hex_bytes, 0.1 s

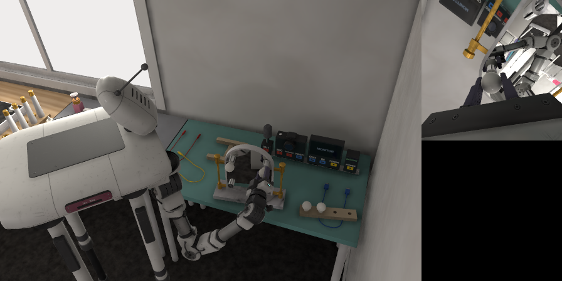R 133 1179 1135, 25 -1 97, -64 74 18, 38. Base. Camera 1415, -5 66 75, 100 8 0

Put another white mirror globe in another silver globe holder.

7FE7FE8067FF7FFAAAB07800800800
